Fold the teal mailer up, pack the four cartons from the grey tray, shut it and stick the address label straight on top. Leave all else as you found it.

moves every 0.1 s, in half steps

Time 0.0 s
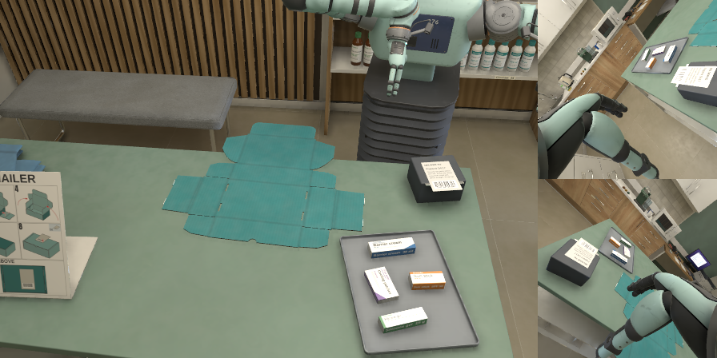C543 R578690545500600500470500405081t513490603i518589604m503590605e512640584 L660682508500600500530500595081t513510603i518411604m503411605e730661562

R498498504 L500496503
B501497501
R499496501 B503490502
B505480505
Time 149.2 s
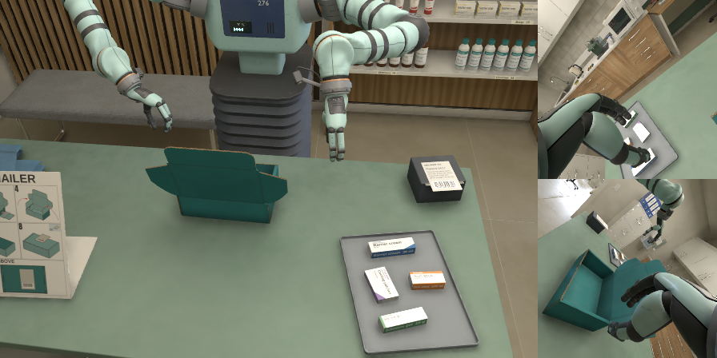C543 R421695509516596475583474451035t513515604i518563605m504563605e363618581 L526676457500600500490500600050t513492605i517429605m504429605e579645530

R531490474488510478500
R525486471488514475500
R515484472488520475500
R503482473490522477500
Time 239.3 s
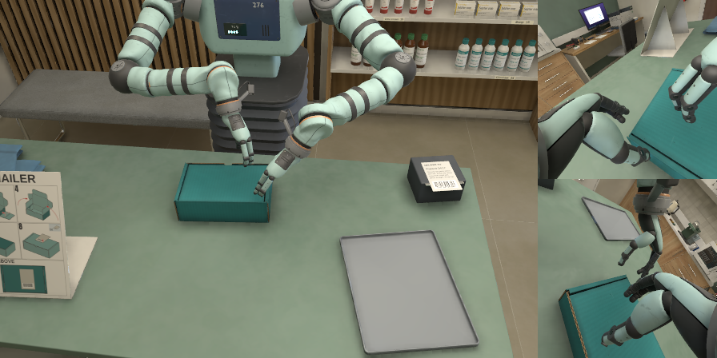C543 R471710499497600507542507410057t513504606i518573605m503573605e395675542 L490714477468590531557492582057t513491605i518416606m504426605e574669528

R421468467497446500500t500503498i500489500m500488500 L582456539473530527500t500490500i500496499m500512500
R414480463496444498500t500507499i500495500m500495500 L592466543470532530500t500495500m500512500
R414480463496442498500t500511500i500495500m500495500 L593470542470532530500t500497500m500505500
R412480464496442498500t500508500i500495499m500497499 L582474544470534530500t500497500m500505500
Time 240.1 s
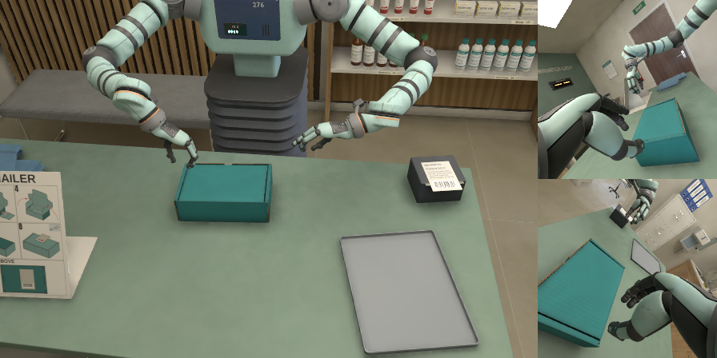C543 R436703483497600497595502469033t513516604i518561605m503562605e376669550 L516704494442580513577550539037t513479604i518417606m504442605e597682558

R439486475497458500500t499500500i500502500m500501500 L463498548469532531500i500505499m500499501
R465490489499476501500t499497501m500502501 L453502549469534531500t499508502i500504498m500497501
R489494500499492501500 L453500549470534530500i500508499
R499496501 L459498544475528526500i500511500e452556504
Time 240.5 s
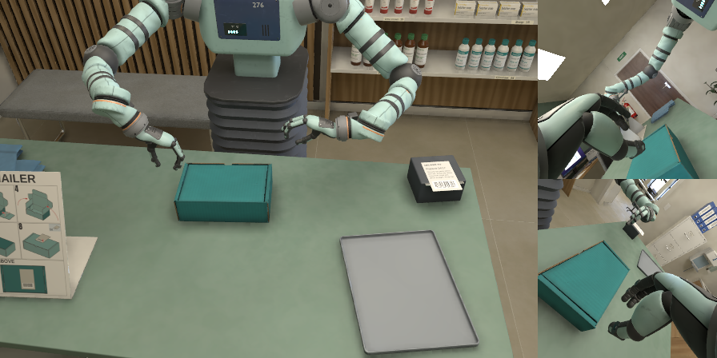C543 R427701479498600495599501489034t512516605i518563605m503563605e378667548 L505703506426566511567574502034t513481604i517427605m504441605e589696562

L466498534478522520500i500512500e450550505
R500498503 L479498519487514512500i500512500e466532501
Lt501487497i500506499m500504499
L500498503t501500500i500501500m500499500
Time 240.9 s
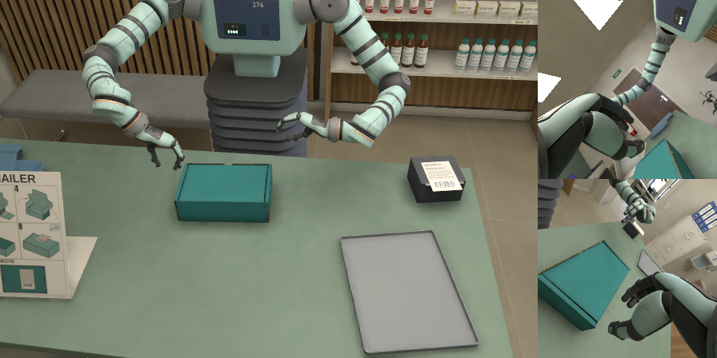C543 R427701479498600495599501489034t512516605i518563605m503563605e378667548 L501703509422561512561579491023t513476604i517439605m504442605e582703562

L500498503500500500500t500502500i500502500m500499500
hold
B499502499
B497507497
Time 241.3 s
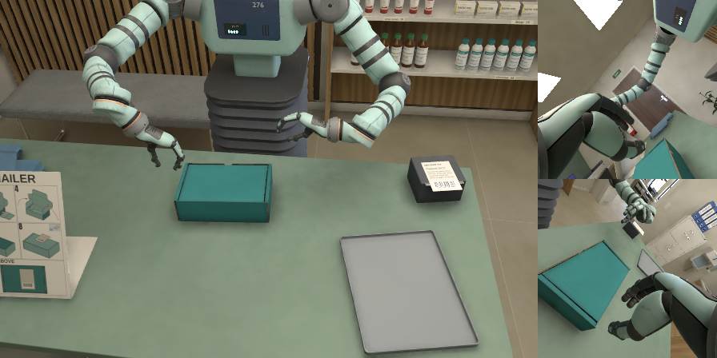C543 R427701479498600495599501488034t512516605i518563605m503563605e378667548 L501703509422561513561579490028t513481604i517440605m504440605e583703562

B495513494
B494518491
B492524489
B490529487
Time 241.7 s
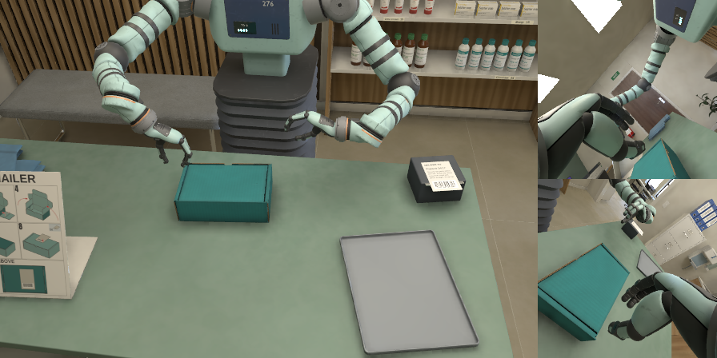C543 R432701482498600495599501486034t512516605i518563605m503563605e385667552 L507703510423562514561579489028t513481604i517441605m504440605e590703561

B488534484
B486539482
B485543480
B484548478
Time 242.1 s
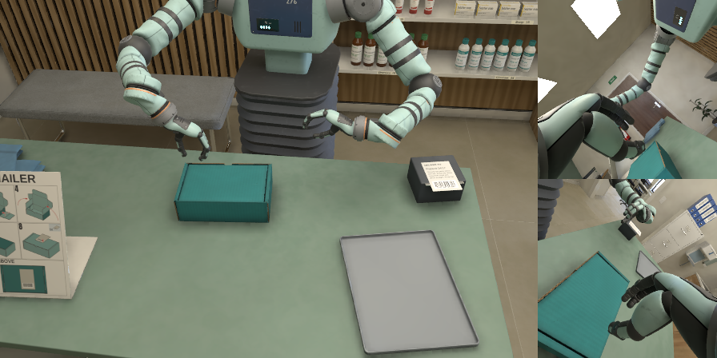C543 R444701489498600495598501480034t512516605i518563605m503563605e399667561 L521703512424562519560579485028t513481604i517441605m504440605e604703558

B482552476
B481555474
B480558473
B479561472
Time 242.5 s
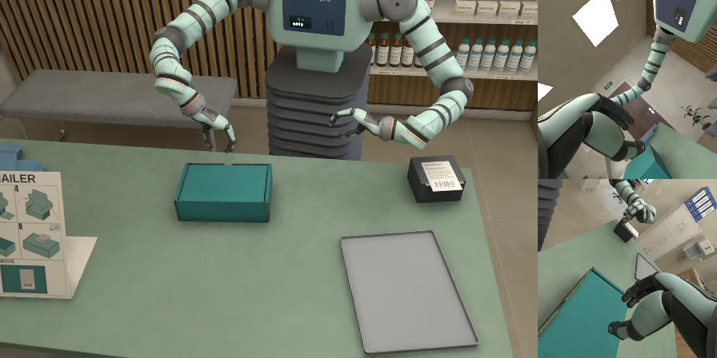C543 R461701496497600495596501472034t512516605i518563605m503563605e421667571 L539703513425561525558579480028t513481604i517441605m504440605e625703553

B479564471
B478566470
B477567469
B477568468
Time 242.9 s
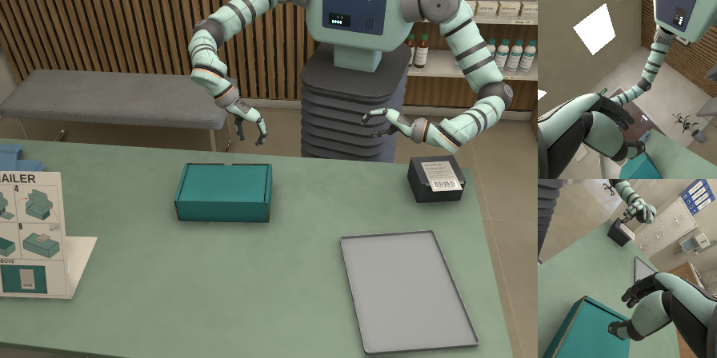C543 R481701503497600496593501463034t512516605i518563605m503563605e448667581 L560703512428561532556579475028t513481604i517441605m504440605e649703544

B477569468
B477569468
B478568469
B478567469
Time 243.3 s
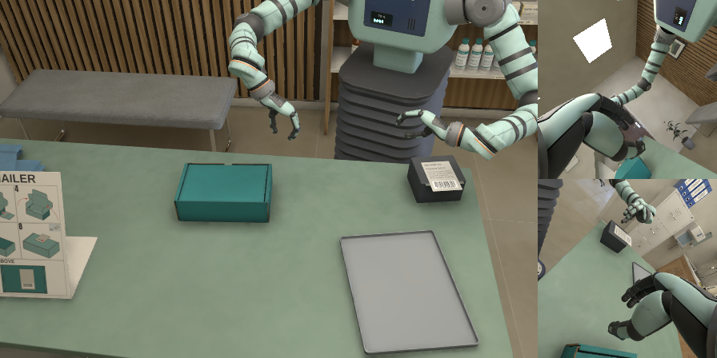C543 R500701507496600496589501455034t512516605i518563605m503563605e477667589 L579703510431561538554579470028t513481604i517441605m504440605e674703532

B478566469
B478565470
B479563471
B480560472
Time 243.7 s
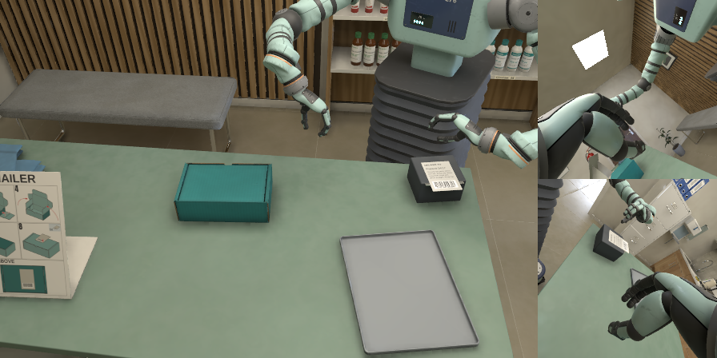C543 R520701510496600496585501447034t512516605i518563605m503563605e505667594 L600703506435561545551579465028t513481604i517441605m504440605e695703519

B480556474
B481553476
B483550477
B485546479
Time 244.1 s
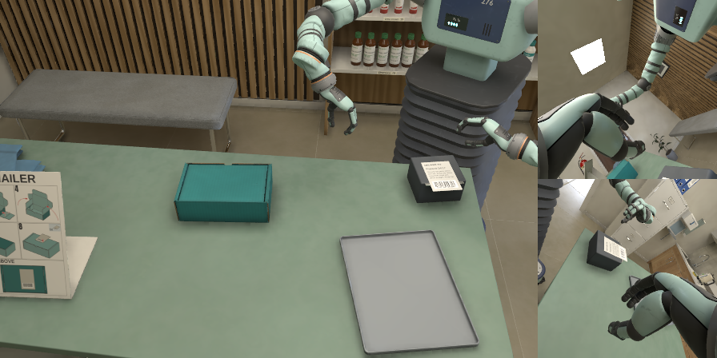C543 R539701512496600497580502440034t512516605i518563605m503563605e529667596 L618703500439561550547579461028t513481604i517441605m504440605e713703507

B486541481
B487536483
B489531485
B491526488
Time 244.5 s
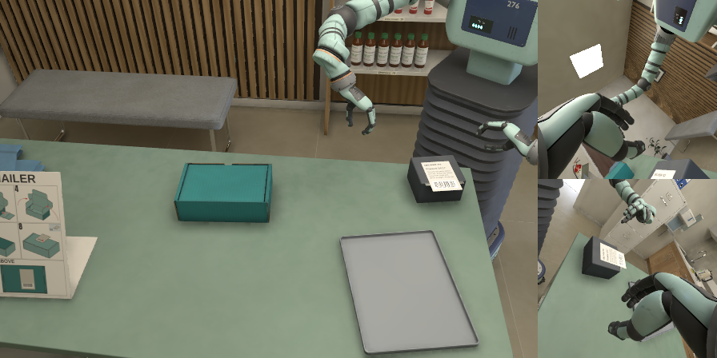C543 R550701511495600497577502436034t512516605i518563605m503563605e545667596 L628703496441561553545579459028t513481604i517441605m504440605e724703497

B492521491
B494516493
B497510495
B499505497
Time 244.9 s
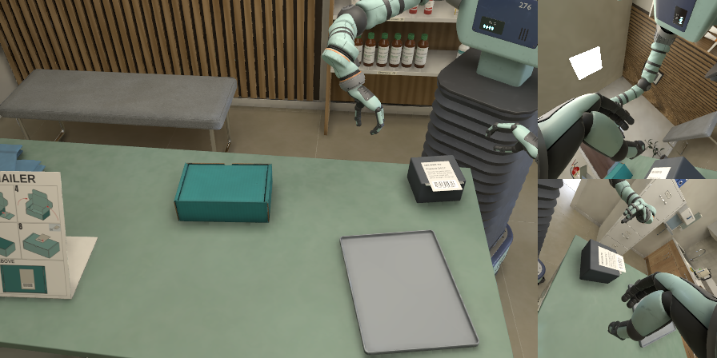C543 R555701511495600497576502435034t512516605i518563605m503563605e552667596 L633703494442561554545579458028t513481604i517441605m504440605e729703493

B500505495
B502511487
B504520475
B505529464
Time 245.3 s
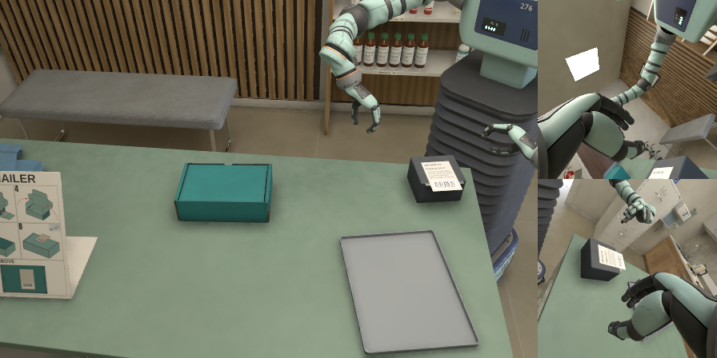C543 R553701514496600497572501430034t512516605i518563605m503563605e556667597 L630703493446562557543579455028t513481604i517441605m504440605e728703486

B506538454
B508545445
B511552437
B512557431
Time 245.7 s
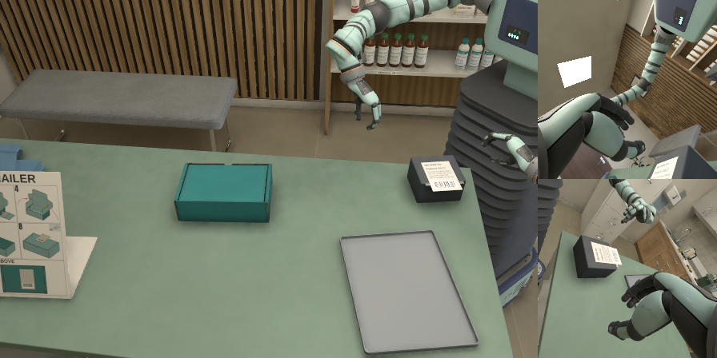C543 R554701517495600498558501419034t512516605i518563605m503563605e570667599 L626703483457561566534579449028t513481604i517441605m504440605e721703462

B512559426
B513561423
B514563423
B513562425
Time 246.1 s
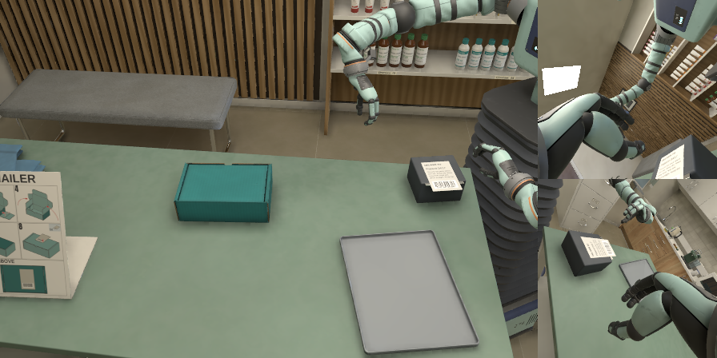C543 R555701523495600499538501407034t512516605i518563605m503563605e589667599 L617703472473561574521579442028t513481604i517441605m504440605e705703431

B512559427
B511556432
B510551438
B509545445
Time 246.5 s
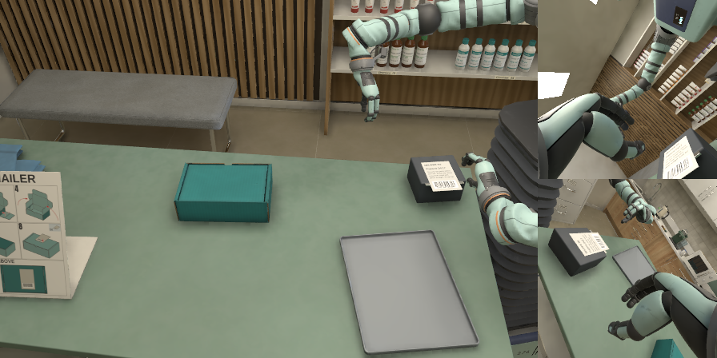C543 R557701527495600501518502402034t512516605i518563605m503563605e607667595 L607703465489561578509579440028t513481604i517441605m504440605e684703406

B507537454
B505529465
B504520476
B502511487
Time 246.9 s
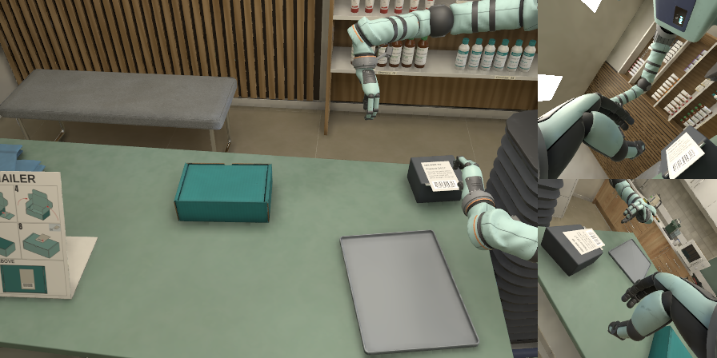C543 R558701529495600501509502400034t512516605i518563605m503563605e615667592 L602704462496561579503579439028t513481604i517441605m504440605e671703395

hold
hold
hold
hold
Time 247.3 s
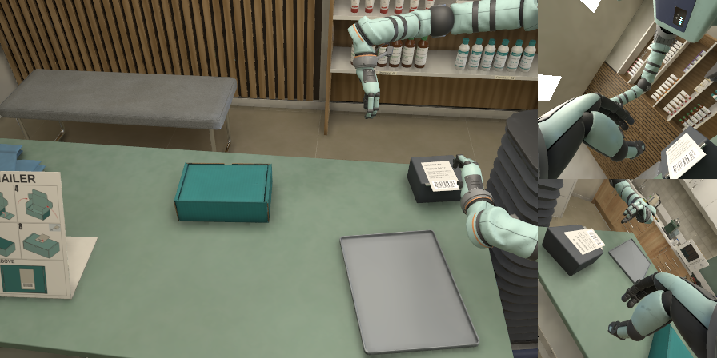C543 R558701530495600501509501400034t512516605i518563605m503563605e616667591 L602703463497561579503579439028t513481604i517441605m504440605e670703394

hold
hold
hold
hold
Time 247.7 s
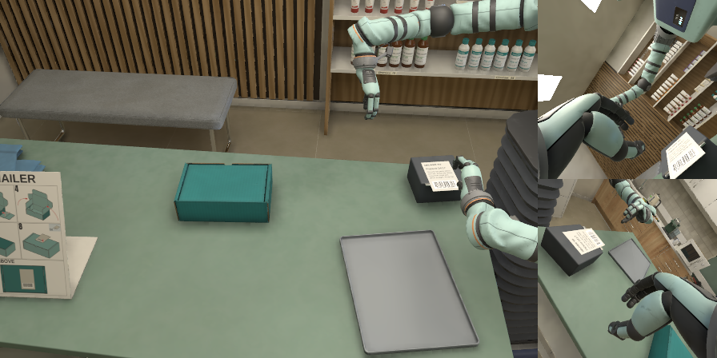C543 R558701529495600501509501400034t512516605i518563605m503563605e616667591 L602703462497561579503579439028t513481604i517441605m504440605e671703394

hold
L507534502
L513572502500502500500
L514586509
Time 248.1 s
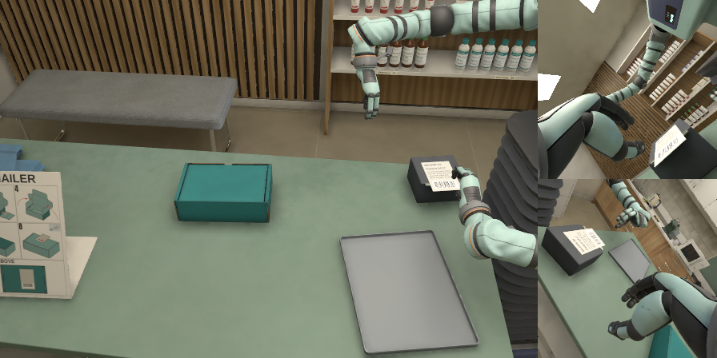C543 R558701529495600501509501400034t512516605i518563605m503563605e616667591 L604714463497561579502579439028t513481604i517441605m504440605e672706396

L512586519499502501500
L506568530
L503546535
L502522523
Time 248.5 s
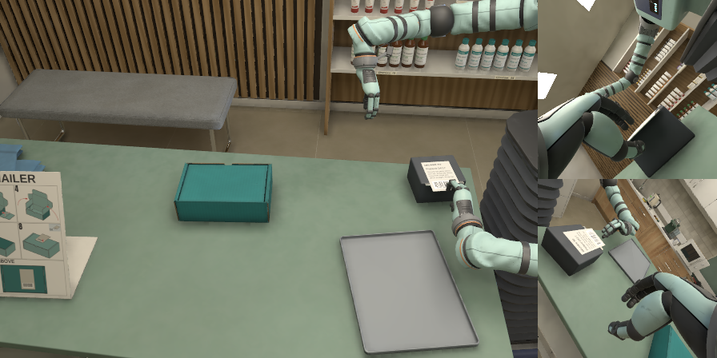C543 R558701529495600501509501400034t512516605i518563605m503563605e616667591 L604728469498561579502579439028t513481604i517441605m504440605e673712404

L502504509
hold
hold
hold
hold
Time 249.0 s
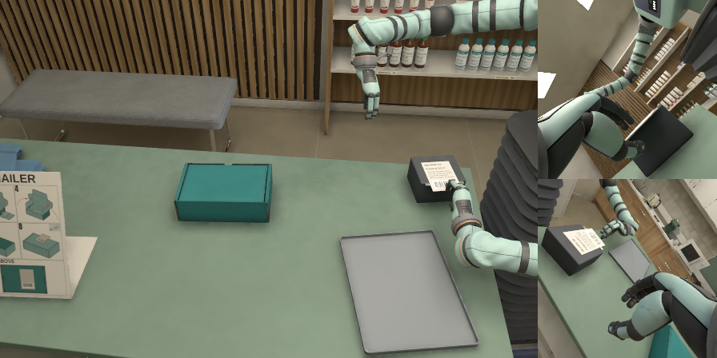C543 R558701529495600501509501400034t512516605i518563605m503563605e616667591 L604728469497562579502579439028t513481604i517441605m504440605e673712404

L501498518
L500498535
L500498541
L501498537
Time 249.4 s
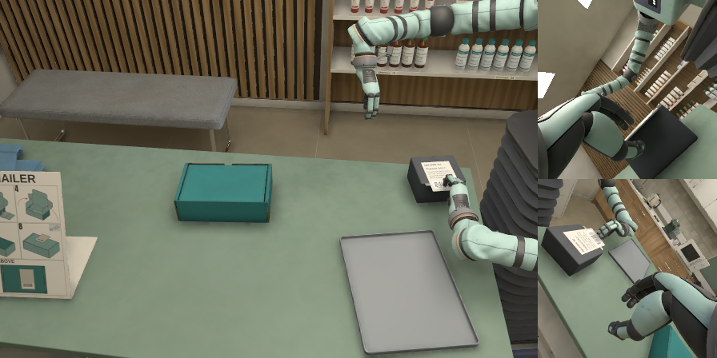C543 R558701529495600501509501400034t512516605i518563605m503563605e616667591 L604728476498562579502579438028t513481604i517441605m504440605e672714407

L502498523
hold
hold
hold
hold
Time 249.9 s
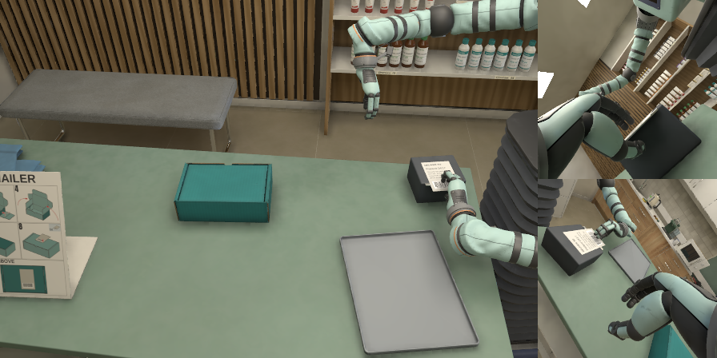C543 R558701529495600501509501400034t512516605i518563605m503563605e616667591 L604729478497562579502579438028t513481604i517441605m504440605e672714409

Lt500498500i500502500m500503500
Lt500496500i500505500m500505500
hold
Lt500496500i500505500m500505500
Lt500497500i500505500m500505500
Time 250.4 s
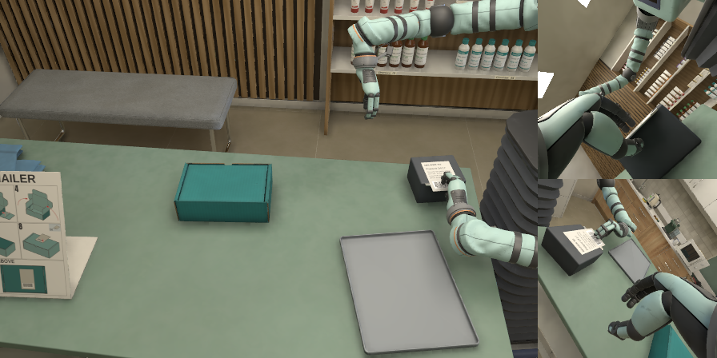C543 R558701529495600501509501400034t512516605i518563605m503563605e616667591 L604729478497562579502579438019t513477604i517445605m504445605e672714409

Lt500497500i500505500m500505500
Lt500497500i500505500m500505500
Lt500497500i500505500m500505500
Lt500496500i500505500m500505500
